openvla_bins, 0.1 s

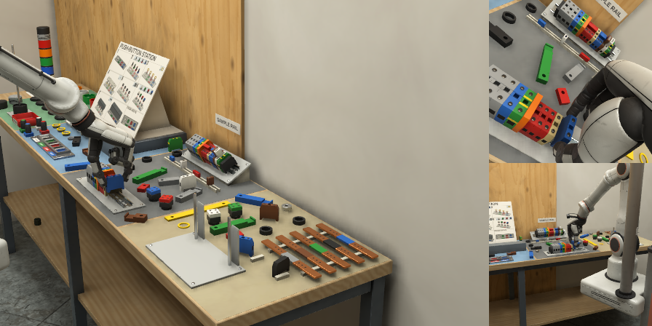R -368 41 1889, 1 94 34, 84 -19 51, 26, tips 20 34 176, 21 99 177, 9 64 89, -14 61 79, -31 59 72. Base. Camera 1532, 0 -94 -34

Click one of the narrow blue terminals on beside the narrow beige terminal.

129 129 128 128 128 128 21 128 128 128 128 128 128 128 128 128 128 128 128 128 128 128 128 128 128
